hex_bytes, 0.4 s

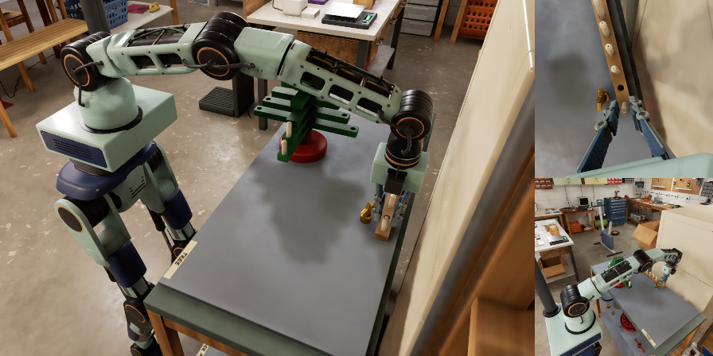R 260 637 630, 6 99 13, 92 0 -40, 23. Base. Camera 707, -1 64 77, 100 1 0

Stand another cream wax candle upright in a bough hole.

7FD7FE80D800800800EF7800800800
